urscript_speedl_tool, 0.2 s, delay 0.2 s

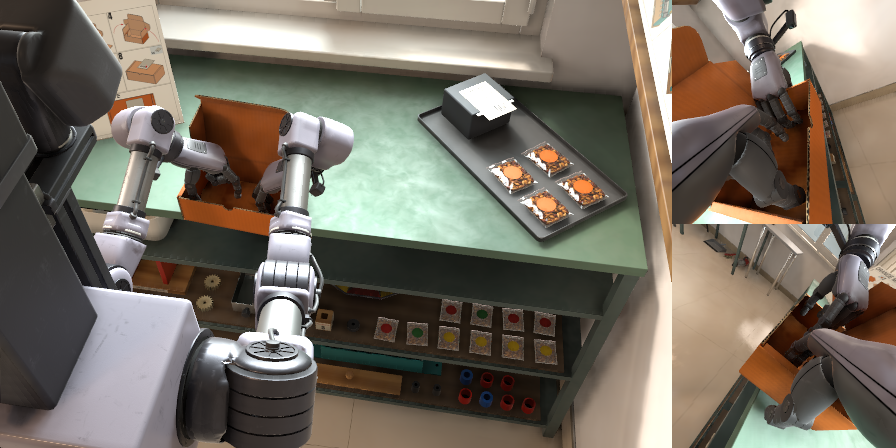R -128 1048 939, 2 100 1, -98 2 18, 56, tips 15 12 124, 24 81 125, 5 84 125, -14 82 122, -36 83 110. L -262 1017 959, 9 100 -3, -97 8 -23, 45, tips 15 -6 124, 24 -87 126, 5 -43 74, -11 -40 66, -27 -37 59. Base. Camera 1866, -1 76 65, 100 2 0

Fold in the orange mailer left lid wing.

speedl(in_tool([0.000, 0.000, 0.000, 0.00, 0.00, 0.00]), a=5) # right
rq_move(97) # right
set_thumb([0.000, 0.000, 0.000]) # right
set_index([0.000, 0.000, 0.000]) # right
set_middle([0.000, -0.006, 0.000]) # right
set_ring([0.000, 0.000, 0.000]) # right
set_little([0.000, 0.000, 0.000]) # right
speedl(in_tool([-0.010, 0.003, 0.086, -0.16, 0.00, -0.01]), a=5) # left
rq_move(137) # left
set_thumb([0.000, 0.000, 0.000]) # left
set_index([0.000, 0.000, 0.000]) # left
set_middle([0.000, 0.000, 0.000]) # left
set_ring([0.000, 0.000, 0.000]) # left
set_little([0.000, 0.000, 0.000]) # left
set_base([0.000, 0.000, 0.00])
